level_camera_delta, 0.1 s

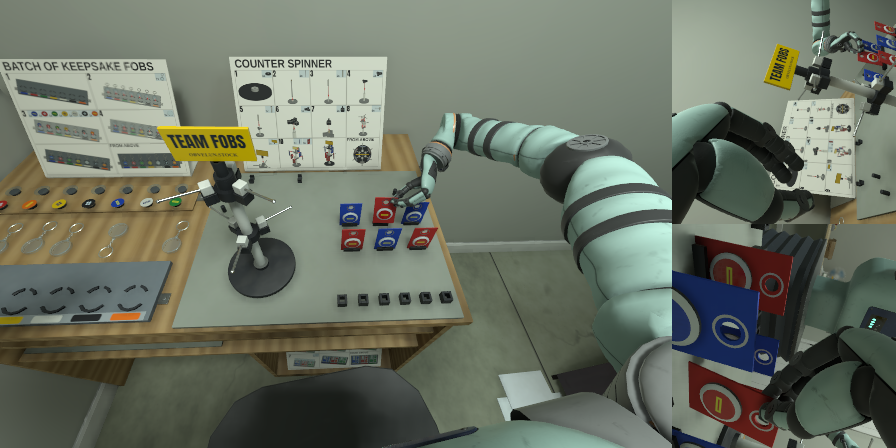R 145 442 410, -80 58 -11, 6 -11 -99, 0, tips 13 35 104, 19 45 105, 6 44 106. L -412 239 150, 10 80 59, -78 43 -45, 14, tips 12 -26 105, 20 -53 106, 6 -53 105. Base. Head -10 48. Camera 550, 1 79 61, 100 -2 0

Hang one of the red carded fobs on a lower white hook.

R503458470500501500500t502514495i499495498m499493496 L500500500t500500500i500500500m500500500 B500500500
